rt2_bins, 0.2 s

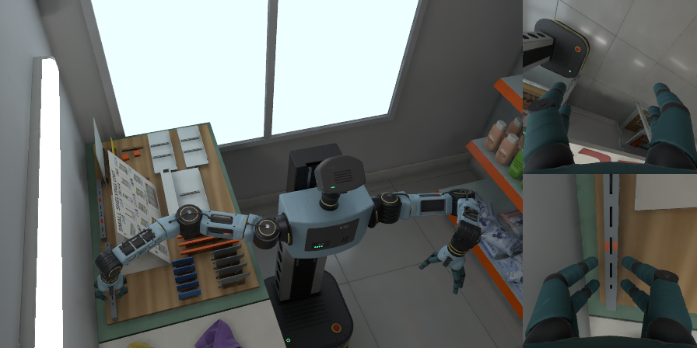R 66 -805 62, -13 -16 -98, -3 99 -15, 30, tips 19 -23 131, 19 24 131, -19 24 131, -19 -23 131. L 357 313 185, 7 -12 -99, 87 49 0, 112, tips 19 66 131, 19 -66 131, -19 -66 131, -19 66 131. Base. Camera 1028 -541 1611, -66 19 -73, 26 97 2

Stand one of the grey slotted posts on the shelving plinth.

0 126 127 115 127 129 127 185 128 128 128 128 128 128 128 128 128 128 128 128 128 128 128 128 128 128 0 128 128 128 128 128 128 128 128 128 128 128 128 128 128 128
